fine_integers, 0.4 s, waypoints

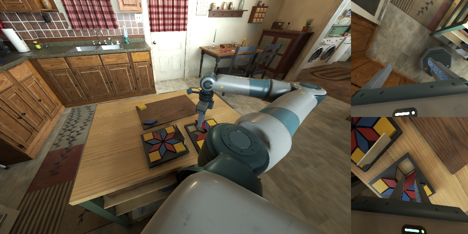R 230 -580 63, 0 -1 -100, 8 -100 1, 33. L 377 438 258, 0 0 -100, 0 -100 0, 128. Base. Head -59 41. Camera 95 -72 545, 39 -64 -66, -85 -52 0
23030,-58046,6336,31330,1232,-19,3349,37677,43833,25842,31409,18,-40,12800,0,0,0,-10215,7143

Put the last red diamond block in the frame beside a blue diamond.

22702,-57961,5635,31353,1215,-28,2451,37676,43804,25871,31408,18,-16,12800,-1,0,-1,-10213,7142
